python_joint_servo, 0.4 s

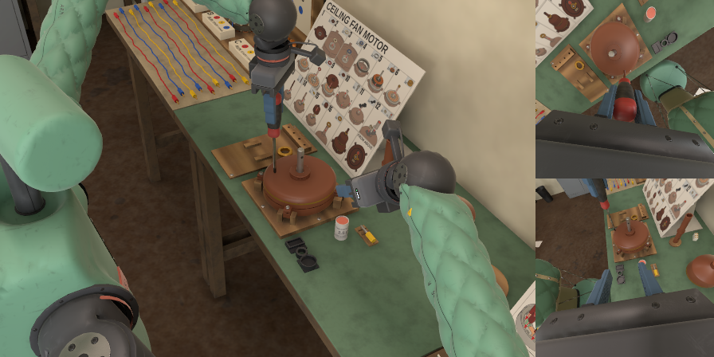R joints 108 61 -89 128 -53 51 -27, 576 -96 244, 2 77 -64, 100 -2 0, 46. L joints 135 49 -109 126 121 -86 22, 549 158 255, 2 0 -100, -76 -64 -1, 29. Torso joints 444. Camera 59 -757 963, 35 68 -65, 89 -46 -1
right.servo_j([1.882, 1.072, -1.551, 2.239, -0.921, 0.895, -0.465])
right.gripper.move(0.046)
left.servo_j([2.353, 0.848, -1.899, 2.207, 2.113, -1.502, 0.388])
left.gripper.move(0.029)
torso.move(0.444)

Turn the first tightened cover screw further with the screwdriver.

right.servo_j([1.881, 1.072, -1.551, 2.240, -0.923, 0.894, -0.465])
left.servo_j([2.465, 0.753, -2.034, 2.200, 2.161, -1.392, 1.273])
left.gripper.move(0.000)
torso.move(0.445)
